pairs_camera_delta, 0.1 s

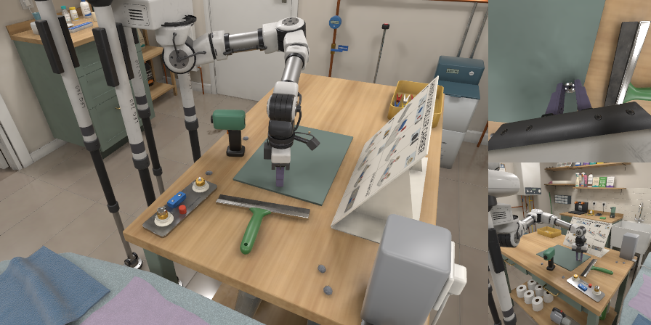R 101 47 959, 3 82 58, -9 58 -81, 21. Base. Camera 628, -3 -81 -58

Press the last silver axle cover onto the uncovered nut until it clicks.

position x=-2 y=-20 z=-14 grip=-21 | base forward=+0 left=+0 turn_left=+0.0
